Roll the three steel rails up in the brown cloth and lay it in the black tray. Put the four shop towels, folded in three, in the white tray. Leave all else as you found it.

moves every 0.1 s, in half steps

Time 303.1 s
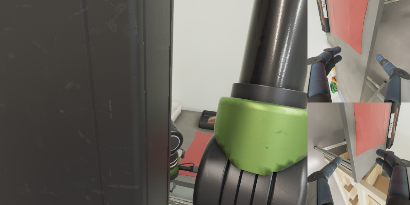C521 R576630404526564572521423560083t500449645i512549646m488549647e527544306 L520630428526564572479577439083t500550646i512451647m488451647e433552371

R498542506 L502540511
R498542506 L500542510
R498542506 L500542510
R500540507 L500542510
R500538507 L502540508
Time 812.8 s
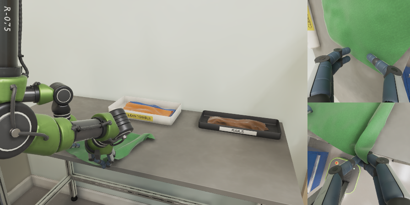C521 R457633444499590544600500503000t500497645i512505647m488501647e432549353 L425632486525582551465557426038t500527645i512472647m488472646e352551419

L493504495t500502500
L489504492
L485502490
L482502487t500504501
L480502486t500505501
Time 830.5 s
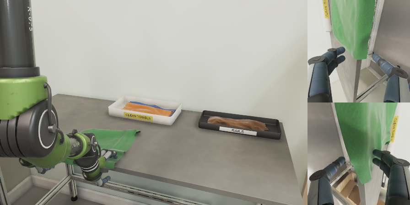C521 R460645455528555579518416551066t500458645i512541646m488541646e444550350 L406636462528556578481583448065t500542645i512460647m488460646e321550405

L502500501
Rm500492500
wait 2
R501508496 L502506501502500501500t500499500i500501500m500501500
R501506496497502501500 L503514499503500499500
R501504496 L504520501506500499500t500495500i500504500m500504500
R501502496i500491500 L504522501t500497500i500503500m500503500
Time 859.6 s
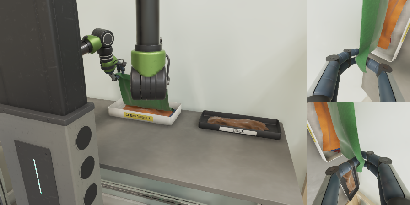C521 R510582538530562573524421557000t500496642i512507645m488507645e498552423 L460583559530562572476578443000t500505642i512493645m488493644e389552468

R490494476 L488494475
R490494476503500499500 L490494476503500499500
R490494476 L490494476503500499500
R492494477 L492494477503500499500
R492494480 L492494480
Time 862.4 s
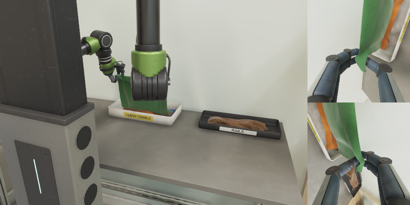C521 R509586536534562570527422556000t500496642i512507645m488507645e499552422 L460585559533562571474578443000t500505642i512493645m488493644e388552467

R506520516496502502500 L509518518496502502500
R506522516495500504500 L507520517496502502500
R507522517495500504500 L507522517495500504500
R507522517493500503500 L507522517493500503500
R509522518 L509524518
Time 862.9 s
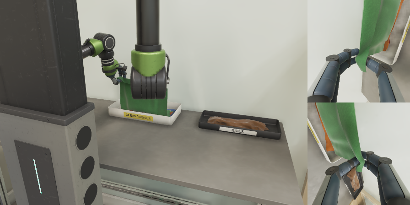C521 R511590540533565568529424559000t500496642i512507645m488507645e498552427 L462590563533565569472576441000t500505642i512493645m488493644e392552471

R508522520494500501500 L508524520493500503500
R510522521496500502500 L508524523
R510524524495500504500 L508524523495500504500
R512524525495500504500 L511524527496500502500
R512524528 L512524528496500502500
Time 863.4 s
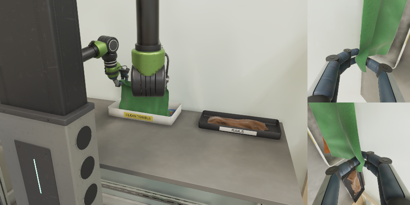C521 R513595544532568566530427561000t500496642i512507645m488507645e498552432 L464595567531568566471573439000t500505642i512493645m488493644e396552475

R512524528496500502500 L512526528494500501500
R512522528496500502500 L512524528493500503500
R512522525494500501500 L511524527
R512522525494500501500 L511522527496500502500
R510522524494500501500 L511522527496500502500
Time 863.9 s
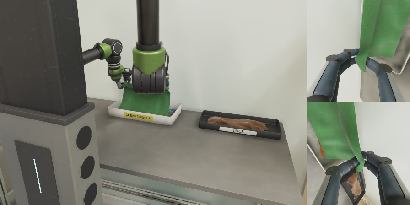C521 R515599549531570564531429563000t500496642i512507645m488507645e498552439 L466599572531570564470571436000t500504642i512493645m488493644e400552481

R510522524496500502500 L512522525496500502500
R508522523495500504500 L510522524495500504500
R508520523 L510522524495500504500
R510520521495500504500 L508520523
R510518521496500502500 L510520521496500502500
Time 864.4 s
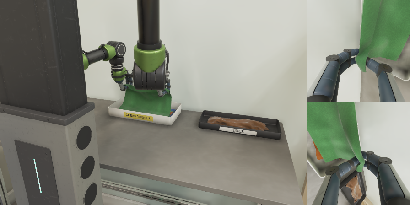C521 R517604555530573561532432566000t500496642i512507645m488507645e499552446 L468604578529573562468568434000t500504642i512493645m488493644e405551487

R509518518496500502500 L508518520494500501500
R507516517496500502500 L508518520
R507516517496500502500 L507516517496500502500
R507516517 L507516517496500502500
R506514516497500501500 L507514515496500502500
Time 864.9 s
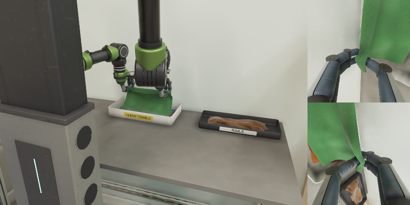C521 R519608559529575559533434568000t500496642i512507645m488507645e500551451 L470608582528575560468566432000t500504642i512493645m488493644e408550492

R505512513497500501500 L507514515
R504508508
hold
hold
hold
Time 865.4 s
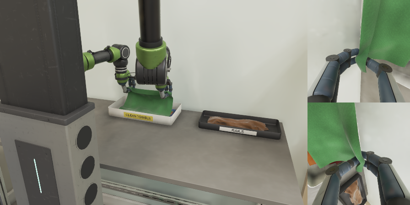C521 R519610561529576558533435569000t500496642i512507645m488507645e500550454 L471610584528576559467565431000t500504642i512493645m488493644e410550494

hold
hold
hold
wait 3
R501502503499500502500 L501502503497500501500
R503506509496500502500 L503506509496500502500
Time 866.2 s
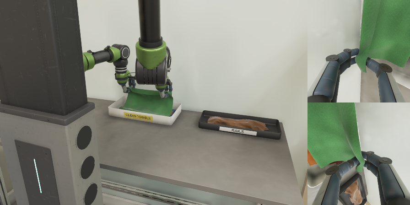C521 R519610561528576558533435569000t500496642i512507645m488507645e500550454 L471610584528576558467565431000t500504642i512493645m488493644e410550494

R506512516495500504500 L505510513493500503500
R507514517493500503500 L506514516493502503500
R507516517492500504500 L506518516492502504500
R506518516492498504500 L506518516492500504500
R505520513492498504500 L504518512492500504500
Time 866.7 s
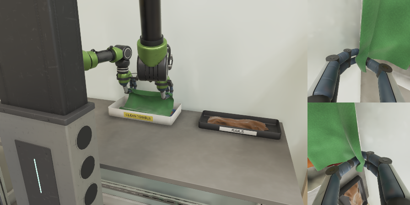C521 R521613564527579555534439571000t500496642i512507645m488507645e501548460 L472613587527579555466561428000t500504642i512493645m488493644e413548499

R505522511492498504500 L503520509492500504500
R504522508492500504500 L503522507492500504500
R503524507492500504500 L503524507492500504500
R502526504492500504500 L502526504492500504500
R501526503492500504500 L500526500493500503500
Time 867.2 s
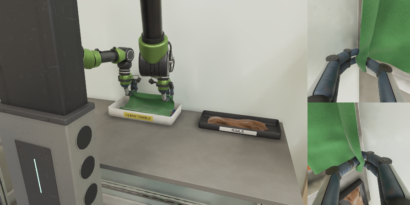C521 R522618566524583551536444575000t500496642i512507645m488507645e503546466 L473618589524583550464556425000t500504642i512493645m488493644e416546505

R498526496 L499524494493500503500
R495522489496500502500 L495522487
R493520483496500502500 L493520483496500502500
R490518479496500502500 L492518480496500502500
R492516477496500502500 L492516477496500502500
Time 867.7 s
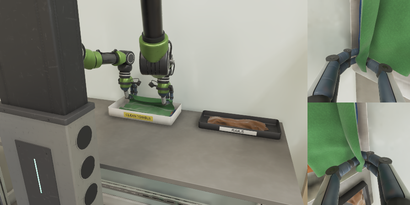C521 R521622565522585548537447577000t500496642i512507645m488507645e503546468 L472622587523585547463553423000t500504642i512493645m488493644e417545506

R490514476496500502500 L490514476496500502500
R490512476493500503500 L488510475496500502500
R490508476 L488508475495500504500
R489506473493500503500 L488506475493500503500
R489506473493500503500 L490504476493500503500
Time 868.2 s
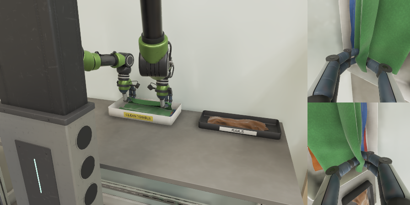C521 R519625560521587545537450578000t500496642i512507645m488507645e502547465 L470625583521587545462549422000t500504642i512493645m488493644e416546504

R490504476 L490504476493500503500
R490504476495500504500 L490502476
R490502479495500504500 L492502477496500502500
R492500480 L492502480496500502500
R493500485
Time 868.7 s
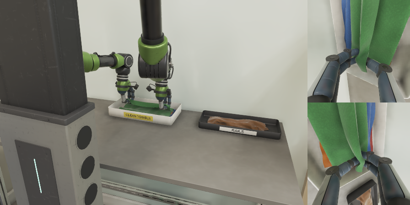C521 R517626556519589542538454580000t500496642i512507645m488507645e502547463 L469626579520589542462546420000t500504642i512493645m488493644e415547502

R497500491497500501500 L497500491
hold
L499498497
R499498497
hold
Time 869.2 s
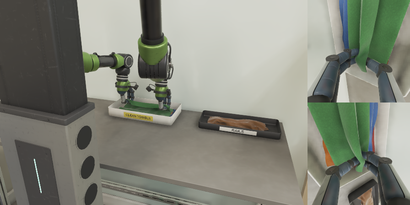C521 R517626555519589540539455581000t500496642i512507645m488507645e502548463 L468626578520589541461545420000t500504642i512493645m488493644e415547501

hold
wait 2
L498498496497500501500
R499498497497500501500t500506497m500493497
R499498497496500502500t500505498i500494498m500494498 L496498495496500502500t500494498m500506498
R499498497495500504500t500504498i500495498m500495498 L496498495495500504500t500495498i500506497
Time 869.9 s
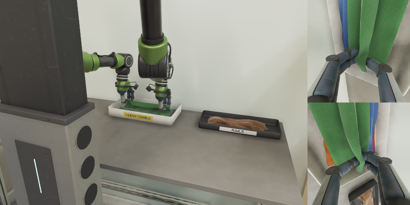C521 R517626555519590539539456581000t500496642i512507645m488508645e502547463 L468626578519590539461544419000t500504642i512493645m488493645e415547502

R499498497495500504500t500501500i500497499m500497499 L496496495493500503500t500498500i500504499m500504499
R498498496493500503500t500495502i500502501m500501500 L496496492492500504500t500504502i500499501m500499501
R498496496493500503500t500492503i500505501m500504501 L496498492492500504500t500508503i500495501m500496501
R498496496493500503500t500490503i500507501m500506501 L496498492492500504500t500510503i500493501m500494501
R498496496492500504500i500506501 L496498492492500504500
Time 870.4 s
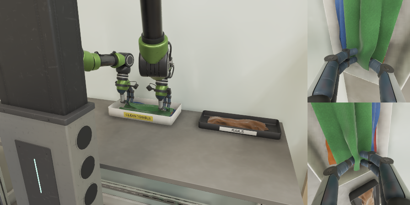C521 R517626554517592536540461583007t500487645i512512646m488512646e503547465 L467626576517592535460539417007t500513645i512488646m488489646e416546503

R499498494491500503500t500495501i500505501m500505501 L496498492492500504500t500505501i500495501m500495501
R499498494491500503500 L496498492492500504500
R497500493491500503500t500497500i500503500m500503500 L496498492491500503500t500503500i500497500m500497500
R496498495491500506500i500502500m500502500 L497498493491500503500
R496498495491500506500t500497500i500503500m500503500 L497498493489500505500t500503500i500497500m500497500
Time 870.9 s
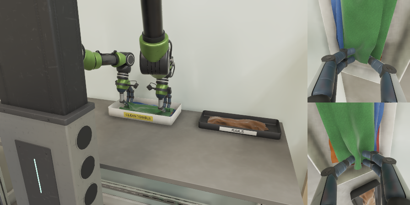C521 R516626553514594530541467585017t500482645i512516646m488516646e503546468 L467626575514595529459533415016t500517646i512484647m488484646e417545505

R497498493492500504500i500502500m500502500 L497498493491500506500i500498500
R497498493491500503500t500498500i500502500m500502500 L497498493492500504500t500502500i500498500m500497500
R497498493492500504500 L497498493492500504500
R496498495492500504500t500498500i500502500m500502500 L497498493492500504500t500502500i500498500m500498500
R497500493493500503500 L497500493493500503500
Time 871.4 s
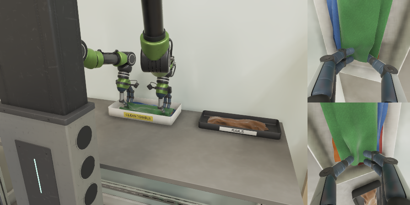C521 R516626552511596524541473587022t500480645i512519647m488519647e504544471 L466626574511596524458527413022t500520646i512481647m488481647e419544508

R498500496493500503500 L497500493493500503500
R498500496
hold
hold
hold
R499496497 L499498494499500502500
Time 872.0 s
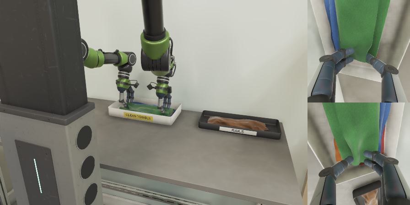C521 R516626552511597522542476588024t500479646i512520647m488520647e504544473 L466626574511597522458524413024t500521646i512480647m488480647e420543509

R501494498499502502500 L496500492497500501500
R501492498 L495500489496500502500
R500492500496500502500 L495500489496500502500m500499500
R498492499496500502500 L495498489495500504500
R498492499496500502500i500501500m500501500 L496498488
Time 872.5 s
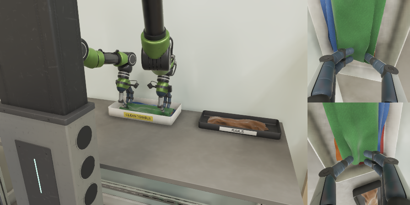C521 R516625552509597520542478588024t500479646i512520647m488520647e505543474 L465626572509598519458521412024t500521646i512480647m488480647e420543509

R499494497 L495498487495500504500
R499494497497500501500t500499500m500501500 L495498487
R499494497497500501500 L495498487494500501500
R499494497t500499500i500501500m500501500 L495498487494500501500
R498494496497500501500t500499500 L494498488493500503500
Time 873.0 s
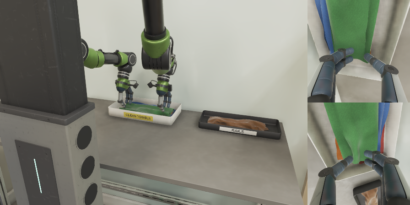C521 R516624552509598518543480588026t500478646i512521647m488521647e505543475 L465626570508598516457518411024t500521646i512480647m488479647e420543509

R498492496t500499500i500501500m500501500 L494498488
R498492496499500502500 L494496488495500504500
R499492494499500502500t500499500i500501500m500501500 L495496487
R497490493m500501500 L495494487496500502500
R497488493t500499500i500502500m500502500 L495492487
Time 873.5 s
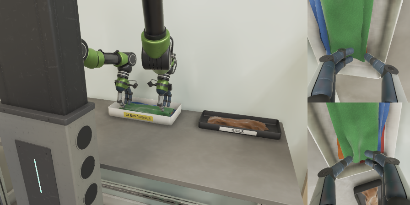C521 R515623551508598517543481588028t500477646i512522647m488522647e505543474 L464625568506599513457514411024t500521646i512480647m488479647e420543508

R497486493t500499500i500501500m500501500 L496488488
R496486492t500498500i500502500m500501500 L495486489
R497486491t500499500i500501500m500501500 L495484489
R495484489 L495482489
R495484487503500499500 L495480489504500498500
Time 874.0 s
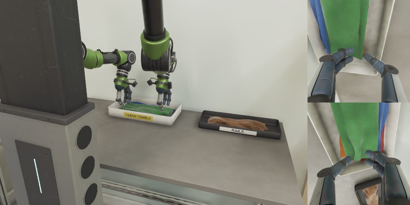C521 R515620550508598517543481588031t500475646i512524647m488524647e504544472 L463623566506599512457514411024t500521646i512480647m488479647e418545506

R495482487507500497500 L495480489508500496500t500501500i500499500
R495482482508500496500 L492478490512500494500
R495480479509500494500 L492476490513500495500
R496478478511500495500 L490474490515500493500
R495478475511500495500 L490474490515500493500
